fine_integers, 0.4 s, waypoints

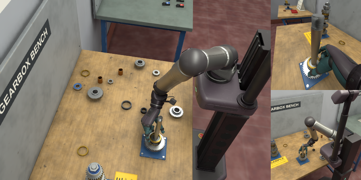R 316 273 108, -37 36 -85, 71 70 -1, 51, tips 15 1 126, 15 89 125, 6 44 74, -10 40 66, -21 39 59. Base. Camera 389 967 1236, 4 -65 -76, -99 -14 6
31615,27281,10813,-10097,-24197,-2750,5055,1513,71,12634,1549,8894,12532,631,4358,7402,-962,4036,6587,-2112,3928,5933,0,0,0

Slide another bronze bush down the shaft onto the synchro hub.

35592,23010,14155,-10465,-23982,-2898,4492,1522,403,12457,1549,8050,12560,631,4359,7308,-973,4034,6498,-2135,3967,5899,-1,-3,0
